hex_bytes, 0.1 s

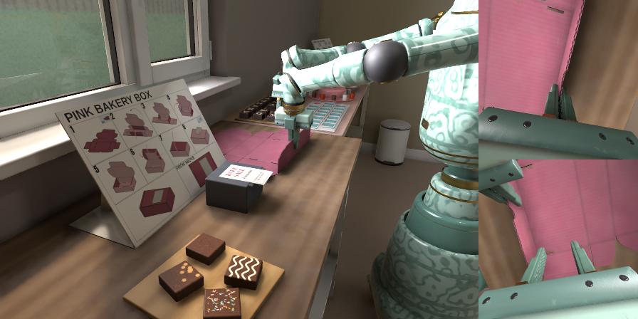R 167 330 1135, -10 98 -18, -89 0 46, 45. L 179 378 1003, 9 98 16, 90 -1 -45, 3. Base. Camera 425, 0 39 92, 100 0 0

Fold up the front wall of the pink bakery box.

7A77597EA80E7F27C1ADB8268947FA8038017D8FF6800800800
